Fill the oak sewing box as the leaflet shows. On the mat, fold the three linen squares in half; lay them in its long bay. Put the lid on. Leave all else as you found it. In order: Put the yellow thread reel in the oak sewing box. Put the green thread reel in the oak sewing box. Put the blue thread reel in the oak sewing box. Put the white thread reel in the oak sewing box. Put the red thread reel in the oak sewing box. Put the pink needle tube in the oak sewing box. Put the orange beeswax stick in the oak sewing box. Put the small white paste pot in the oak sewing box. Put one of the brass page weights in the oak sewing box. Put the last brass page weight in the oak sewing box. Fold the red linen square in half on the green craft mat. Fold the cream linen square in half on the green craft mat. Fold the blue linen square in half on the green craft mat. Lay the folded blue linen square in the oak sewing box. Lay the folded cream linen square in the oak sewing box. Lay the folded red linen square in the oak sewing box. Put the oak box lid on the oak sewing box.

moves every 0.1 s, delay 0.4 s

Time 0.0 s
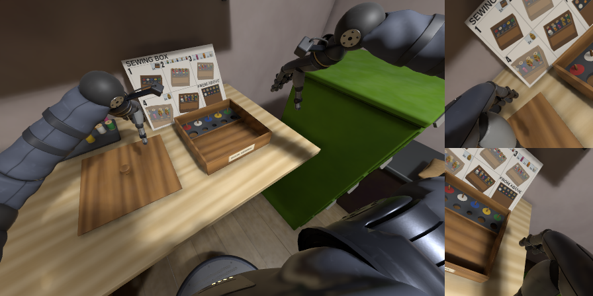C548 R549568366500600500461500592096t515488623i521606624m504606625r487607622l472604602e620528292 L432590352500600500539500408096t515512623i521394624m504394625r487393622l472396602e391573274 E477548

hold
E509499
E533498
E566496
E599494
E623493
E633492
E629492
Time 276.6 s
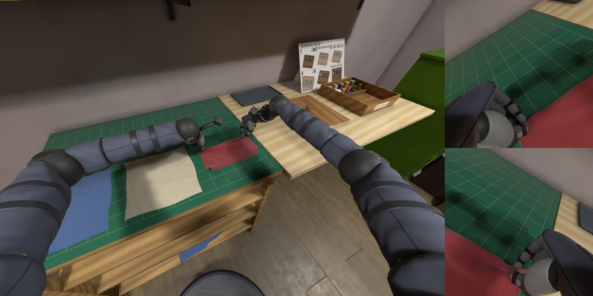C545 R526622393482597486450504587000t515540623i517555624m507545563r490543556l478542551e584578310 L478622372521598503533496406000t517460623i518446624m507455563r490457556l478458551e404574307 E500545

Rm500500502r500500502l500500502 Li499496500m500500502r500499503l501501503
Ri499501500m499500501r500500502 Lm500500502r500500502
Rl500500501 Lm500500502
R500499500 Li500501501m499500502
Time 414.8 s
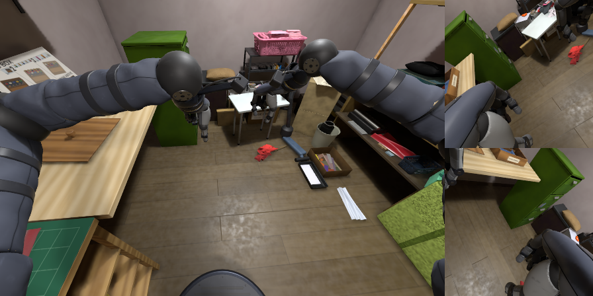C545 R532576365500600500440500580021t515522624i515572625m506544575r490540566l478539559e608546301 L487575343505600498506497400022t515479624i515428625m507457574r490460566l479461559e406542313 E500545

B481500500
B487500500
B493500500
B497500501
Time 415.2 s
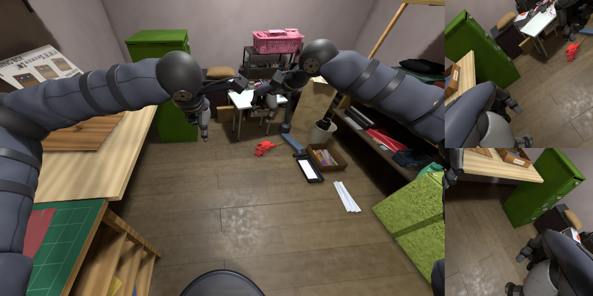C545 R532576365500600500440500580021t515522624i515572625m506544575r490540566l478539559e608546300 L487575343505600498506497400022t515479624i515428625m507457574r490460566l479461559e406542312 E500545

B500500505
B501500511
B500500519
B500500525
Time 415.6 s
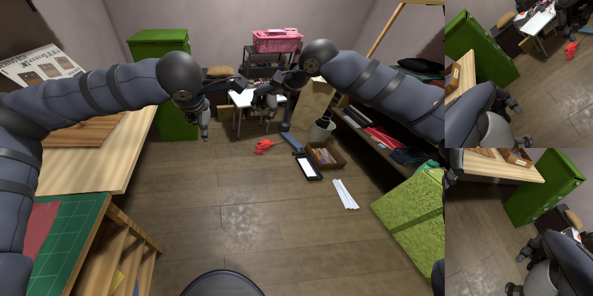C545 R532576365500600500440500580021t515522624i515572625m506544575r490540566l478539559e608546299 L487575343505600498506497400022t515479624i515428625m507457574r490460566l479461559e406542310 E500545

B500500532
R499499500 L499500500 B500500538
B500500544
B500500549
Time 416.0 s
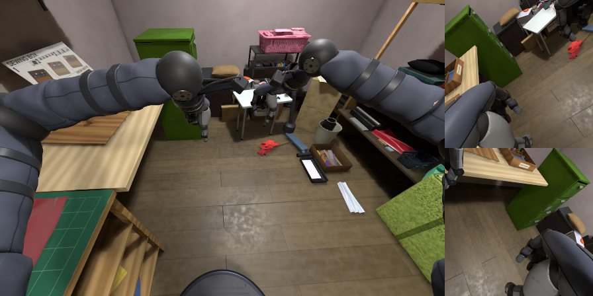C545 R532576365500600500440500580021t515522624i515572625m506544575r490540566l478539559e609546297 L487575343505600497506497400022t515479624i515428625m507457574r490460566l479461559e407542311 E500545

R498500500 L499500499500499500500 B500500554
B500500559
B500500564
L499500500 B500500568
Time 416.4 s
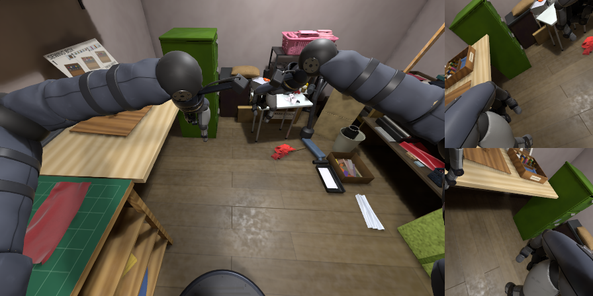C545 R532576365500600500440500580021t515522624i515572625m506544575r490540566l478539559e610546296 L486575343505600497506497400022t515479624i515428625m507457574r490460566l479461559e408542311 E500545

B500500572
B500500575
B500500578
B500500581
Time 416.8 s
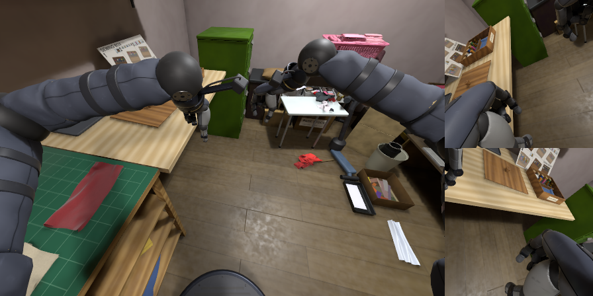C545 R532576365500600500440500580021t515522624i515572625m506544575r490540566l478539559e608546299 L486575343505600497507497400022t515479624i515428625m507457574r490460566l479461559e406542310 E500545

B500500583
B500500585
B500500586
B500500586
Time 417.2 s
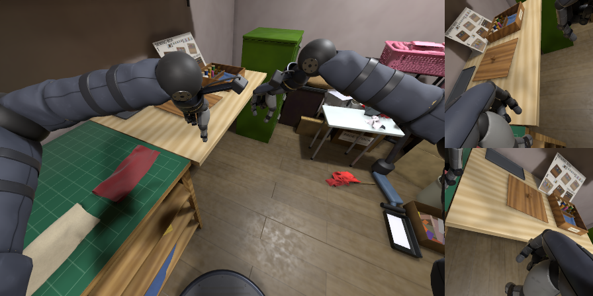C545 R532576365500600500440500580021t515522624i515572625m506544575r490540566l478539559e610546295 L486575343505600497506497400022t515479624i515428625m507457574r490460566l479461559e409542312 E500545

B500500586
B500500586
B500500585
B500500583
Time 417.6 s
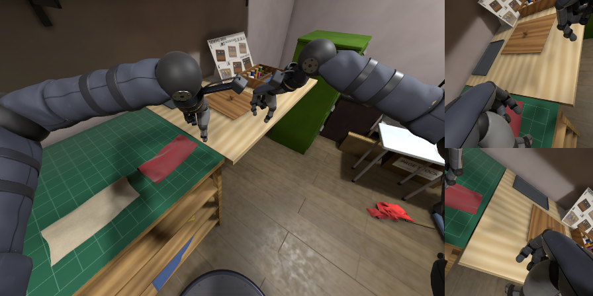C545 R532576365500600499440501580021t515522624i515572625m506544575r490540566l478539559e608546299 L486575343505600497506497400022t515479624i515428625m507457574r490460566l479461559e406542310 E500545

B500500581
B500500579
B499500575
B499500572
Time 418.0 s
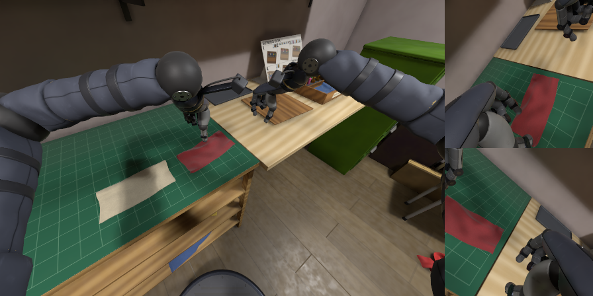C545 R532576365500600499440501580021t515522624i515572625m506544575r490540566l478539559e608546299 L486575343505600497506497400022t515479624i515428625m507457574r490460566l479461559e406542310 E500545

L500499499 B500500568
B501500564
B500500559
B500500554
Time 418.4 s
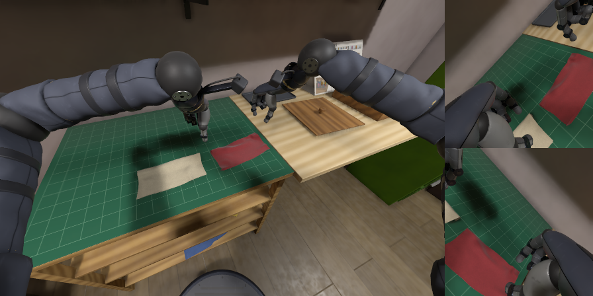C545 R532576365500600499440501580021t515522624i515572625m506544575r490540566l478539559e608546299 L486575343505600497506497400022t515479624i515428625m507457574r490460566l479461559e406542310 E500545

B500500548
B500500542
R501500500 L501500500 B500500537
B500500531
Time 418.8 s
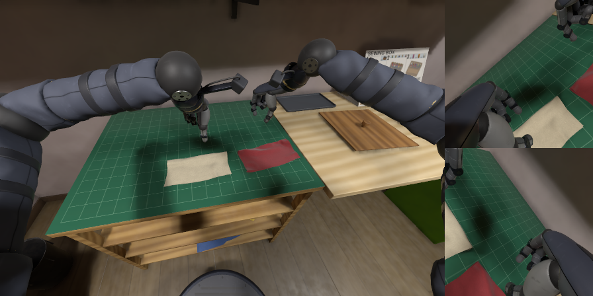C545 R532576365500600499440501580021t515522624i515572625m506544575r490540566l478539559e610546296 L486575343505600497506497400022t515479624i515428625m507457574r490460566l479461559e408542311 E500545

L501500500 B500500524
R501500499 B500500518
R502500499 L502500500500501500500 B500500511
B500500505
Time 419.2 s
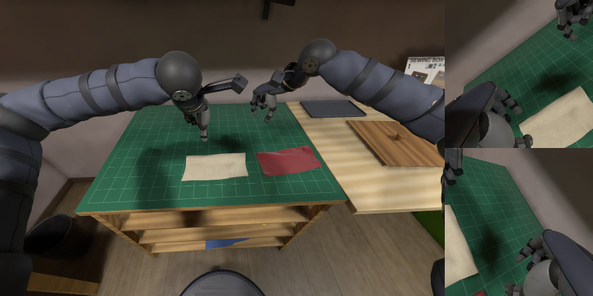C545 R532576365500600500440500580021t515522624i515572625m506544575r490540566l478539559e609546297 L486575343505600497506497400022t515479624i515428625m507457574r490460566l479461559e407542311 E500545

hold
hold
R498510499500503500500 L497510505500502500500
R496520499500506500500 L495520511500505501500
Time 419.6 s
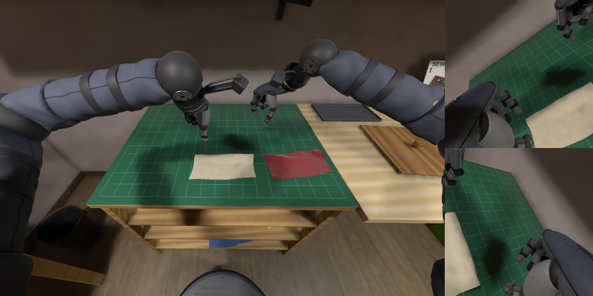C545 R532576365500600500440500580021t515522624i515572625m506544575r490540566l478539559e609546298 L487575343505600497506497400022t515479624i515428625m507457574r490460566l479461559e406542310 E500545

R494524499499507500500 L493525514500506501500
R494524500499507500500 L494525514500506501500
R495524499500507500500 L494525513501506501500
R495524498500507500500t500499500i500501500 L494524513501506501500
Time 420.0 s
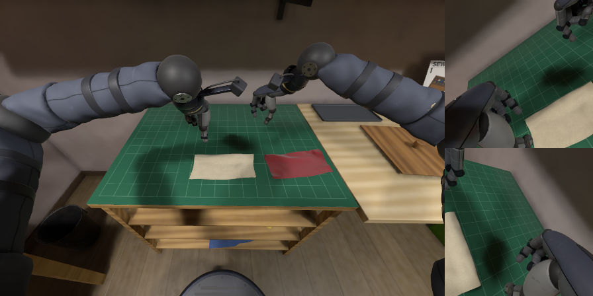C545 R531579365500600500442500582021t515522624i515572625m506544575r490540566l478539559e608547299 L486578344505600497503497400022t515479624i515428625m507457574r490460566l479461559e405543310 E500545

R495523498500507499500 L494525513500506501500
R495524499500507499500 L493525514500506501500
R495524500500508500500e496507504 L493524514501506501500e493509496
R495524499499507500500e496505504 L494524513501506501500i500499500
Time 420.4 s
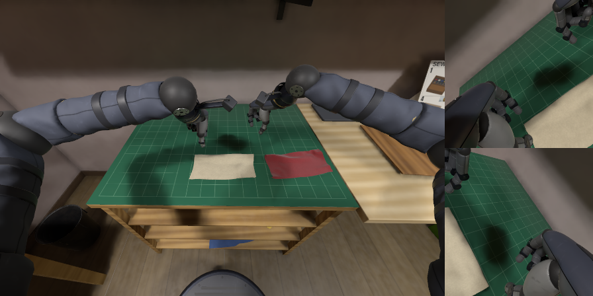C545 R529590365500600499451501587021t515522624i515572625m506544575r490540566l478539559e608551299 L483589350503600497494497400022t515479624i515428625m507457574r490460566l479461559e402550309 E500545

R495523498500507500500 L495524513500505500500
R495523499500507500500 L494524513500505500500
R495523499500507500500 L493524514501506501500
R496523499500507500500 L494524512501506501500
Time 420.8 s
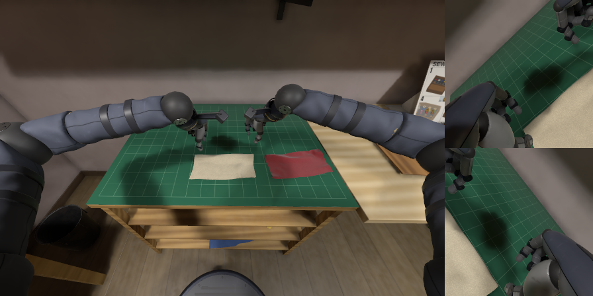C545 R527600364500600498461502592022t514521624i515573625m506544575r490540566l478539559e606554301 L481599356501600497485497401022t515479624i515428625m507457574r490460566l479461559e400555307 E500545

R497519499 L497520507
R499515500 L499515503
R501513500500500499500 L500512500500500500500
R501513499 L501512499
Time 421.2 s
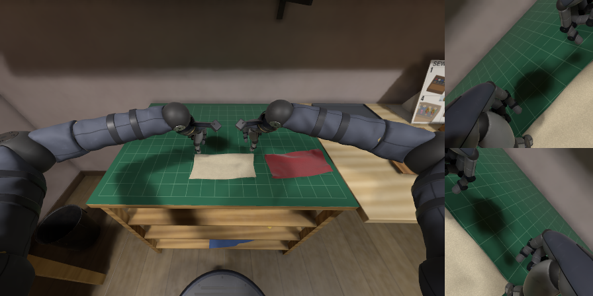C545 R525609364500600498471502596022t514521624i515573625m506544575r490540566l478539559e604558302 L478609362499600497477497403022t515479624i515427625m507457574r490460566l479461559e398560306 E500545

R500513500 L500513500
R500512500 L500513500e501503500
R500510500 L500509500
R500506500 L500505500
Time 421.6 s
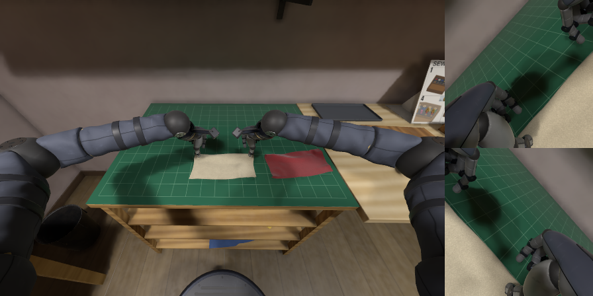C545 R525616364501600498473502596022t514521624i515573625m506544575r490540566l478539559e603561303 L477616363499600497475497403022t515479624i515427625m507457574r490460566l479461559e398564306 E500545

R500504500 L500505499
R500504500 L500504500
R500504500 L500504500
R500504500 L500504500
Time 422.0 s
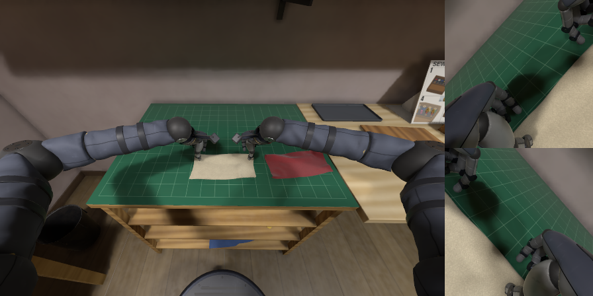C545 R525621364501600498473502596022t514521624i515573625m506544575r490540566l478539559e602564303 L478621363499600497475497403022t515479624i515427625m507457574r490460566l479461559e398566306 E500545

hold
hold
R500502499t501504500i500497500m500500499 L499503499500500500500t500497500i500501500
R500502498500500501500t501508499i501493499m500500497r500500498l501501498 L499503498t501493499i501506500m500500498r500500498l500499499
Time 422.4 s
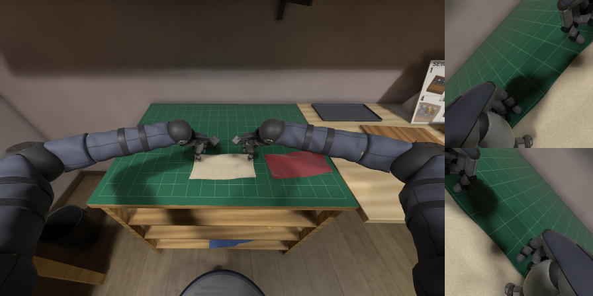C545 R525623364501600498473502596022t514521624i515573625m506544575r490540566l478539559e602565303 L478623364499600498475498403022t515479624i515427625m507457574r490460566l479461559e399567306 E500545

R501502497t501513498i501488498r500500497 L499502497500500500500t501487497i501511498m500500497r500500497l500500497
R501502497500500500500i501489498m500500497r500500497l501500497 L499503497i501512498m500500497l501500497
R501502498t501511498i501491498m500500497r500500497l500500498 L499502497t501487497i501514497m500500497r500500497l501500497
R500501499t501505499i500497500m500500497r500500497l500500498 L499501497t501489497i501511497m500500497r500500497l501499497
